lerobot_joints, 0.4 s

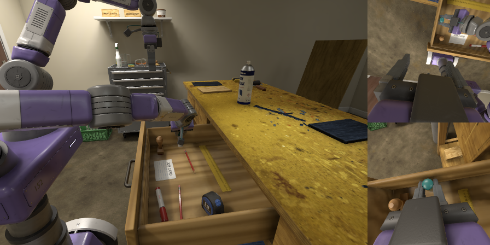R joints -8 96 44 44 -31 41 -64, 550 260 828, 0 69 -72, 100 0 0, 24. L joints 6 15 -1 88 -20 76 -2, 442 314 1126, 0 0 -100, 0 -100 0, 94. Torso joints 232. Camera 452 -522 1216, 13 91 -39, 99 -15 -1
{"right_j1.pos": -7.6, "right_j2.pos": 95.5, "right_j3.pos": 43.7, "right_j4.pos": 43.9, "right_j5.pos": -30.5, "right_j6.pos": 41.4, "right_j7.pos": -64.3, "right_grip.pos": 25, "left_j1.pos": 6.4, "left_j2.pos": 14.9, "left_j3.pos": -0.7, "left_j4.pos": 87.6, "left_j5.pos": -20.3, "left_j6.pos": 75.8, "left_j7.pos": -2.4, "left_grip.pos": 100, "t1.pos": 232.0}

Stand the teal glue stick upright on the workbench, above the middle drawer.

{"right_j1.pos": -7.6, "right_j2.pos": 93.1, "right_j3.pos": 43.4, "right_j4.pos": 46.2, "right_j5.pos": -30.3, "right_j6.pos": 41.4, "right_j7.pos": -62.7, "right_grip.pos": 19, "left_j1.pos": 6.4, "left_j2.pos": 14.8, "left_j3.pos": -0.7, "left_j4.pos": 87.7, "left_j5.pos": -20.4, "left_j6.pos": 75.8, "left_j7.pos": -2.3, "left_grip.pos": 100, "t1.pos": 232.1}
